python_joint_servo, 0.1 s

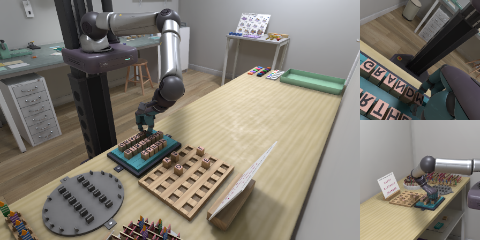R joints -24 85 -61 73 49 92 139, 489 -102 42, -1 -1 -100, -100 -4 1, 6, tips 16 34 124, 16 63 125, 6 46 63, -11 43 56, -22 41 51. Torso joints 751. Camera 1024 -537 503, -55 66 -51, 76 65 2
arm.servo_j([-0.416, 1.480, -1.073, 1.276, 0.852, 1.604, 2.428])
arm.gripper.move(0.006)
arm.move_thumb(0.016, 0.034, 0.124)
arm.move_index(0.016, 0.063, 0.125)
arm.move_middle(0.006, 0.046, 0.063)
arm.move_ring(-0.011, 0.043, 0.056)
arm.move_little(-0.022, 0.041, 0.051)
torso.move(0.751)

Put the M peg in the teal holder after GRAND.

arm.servo_j([-0.415, 1.477, -1.071, 1.277, 0.851, 1.603, 2.427])
arm.gripper.move(0.000)
arm.move_thumb(0.016, 0.033, 0.124)
arm.move_index(0.016, 0.062, 0.125)
arm.move_ring(-0.011, 0.043, 0.055)
arm.move_little(-0.021, 0.041, 0.052)
torso.move(0.750)
